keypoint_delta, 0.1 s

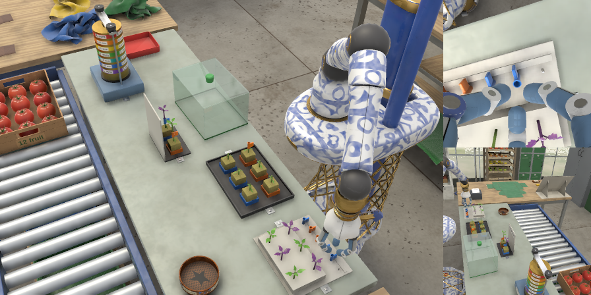R 300 1039 689, 0 100 0, -34 0 -94, 16, tips 0 -16 147, 14 8 147, -14 8 147. Base. Camera 1105, 0 70 72, 100 0 0

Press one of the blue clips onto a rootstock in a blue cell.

R500501500498500495501499504i500500500m500500500 B500500500
